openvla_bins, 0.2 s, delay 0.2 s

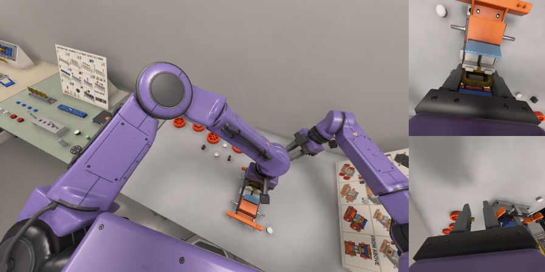R 356 79 660, -42 59 69, 9 78 -61, 30. L 191 192 596, 0 62 79, -91 -32 25, 59. Base. Camera 1522, 0 -62 -79

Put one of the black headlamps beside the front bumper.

128 128 128 128 128 128 81 128 128 128 128 128 128 201 128 128 128
